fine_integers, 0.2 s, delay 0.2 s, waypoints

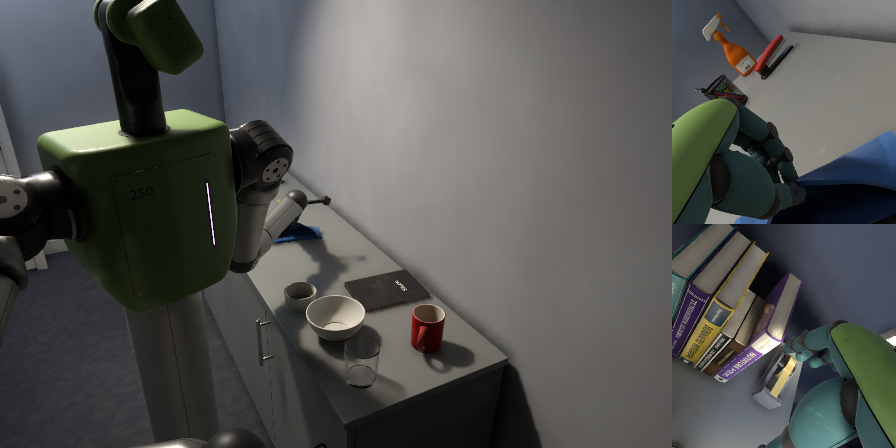R 614 -177 898, 0 0 -100, 94 -35 0, 96, tips 15 -12 123, 21 106 124, 4 106 125, -13 107 122, -28 104 102. L -390 652 796, -30 18 -94, 81 -47 -35, 0, tips 14 -30 126, 20 -40 112, 5 -39 108, -10 -34 63, -20 -35 59. Camera 846 -328 1552, -65 62 -44, 69 72 0
61433,-17709,89771,25816,17898,-11,9600,1492,-1201,12307,2112,10562,12425,393,10631,12533,-1256,10666,12164,-2816,10434,10224,-38991,65177,79608,-24440,-14032,2532,0,1395,-3006,12649,2012,-4043,11196,500,-3915,10772,-965,-3445,6309,-2036,-3498,5886

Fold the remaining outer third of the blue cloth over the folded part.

61429,-17703,89770,25820,17904,-8,9600,1492,-1200,12307,2112,10562,12425,393,10631,12533,-1256,10665,12164,-2816,10434,10224,-36987,64089,77008,-23892,-13737,2930,0,1467,-3896,12434,1986,-3652,10936,501,-3845,10803,-989,-3434,6331,-1963,-3514,5861
